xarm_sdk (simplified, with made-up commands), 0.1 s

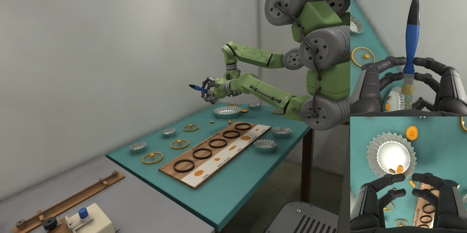R 482 -70 130, 0 1 -100, -99 -11 0, 12, tips 18 -14 131, 18 14 131, -18 14 131, -18 -14 131. L 510 136 206, 98 -2 -17, 15 -43 89, 10, tips 18 15 130, 18 -11 130, -18 -18 130, -18 19 130. Base. Camera -169 890 413, 75 -59 -30, -65 -74 -15
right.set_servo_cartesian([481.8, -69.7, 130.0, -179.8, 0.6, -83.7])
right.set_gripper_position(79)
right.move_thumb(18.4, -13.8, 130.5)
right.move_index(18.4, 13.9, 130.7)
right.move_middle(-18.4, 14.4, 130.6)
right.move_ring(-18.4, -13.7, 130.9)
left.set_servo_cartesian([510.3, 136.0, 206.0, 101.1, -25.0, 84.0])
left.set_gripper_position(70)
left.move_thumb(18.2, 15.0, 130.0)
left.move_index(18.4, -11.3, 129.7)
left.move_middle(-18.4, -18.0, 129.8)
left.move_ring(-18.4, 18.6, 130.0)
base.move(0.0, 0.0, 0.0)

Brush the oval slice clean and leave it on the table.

right.set_servo_cartesian([481.6, -69.4, 129.4, -179.8, 0.6, -83.8])
right.set_gripper_position(78)
right.move_thumb(18.4, -13.7, 130.5)
right.move_index(18.4, 13.9, 130.2)
right.move_middle(-18.4, 14.4, 130.1)
right.move_ring(-18.4, -13.9, 131.0)
left.set_servo_cartesian([510.9, 135.9, 205.7, 100.8, -25.1, 84.3])
left.set_gripper_position(0)
left.move_thumb(18.4, 10.2, 127.2)
left.move_index(15.4, -1.3, 123.7)
left.move_middle(-21.4, -9.8, 126.5)
left.move_ring(-21.4, 8.6, 125.0)
base.move(0.0, 0.2, 0.0)
